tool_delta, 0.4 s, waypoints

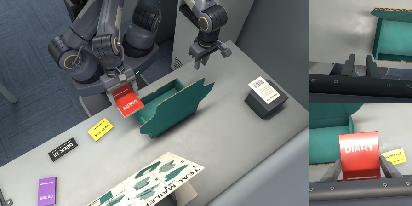R -104 784 451, 20 93 -32, -83 -1 -56, 84. L 186 750 586, 0 100 -1, -83 0 -56, 26. Base. Camera 1689, 1 88 48, 100 -1 0

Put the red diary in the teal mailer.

R532410546501492500490 L500500500 B500500500
